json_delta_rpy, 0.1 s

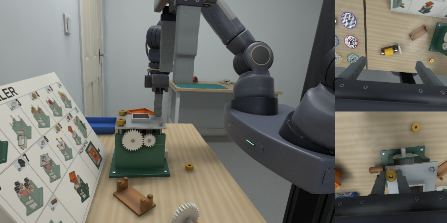R 410 -111 157, 0 0 -100, 4 100 0, 23. L 439 269 325, 0 0 -100, 0 -100 0, 110. Base. Camera 490 553 345, -16 -95 -27, -99 15 6

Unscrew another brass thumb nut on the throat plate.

{"right": {"rotation": {"roll": 0.1, "pitch": 0.0, "yaw": -3.1}, "grip": 0.33}}
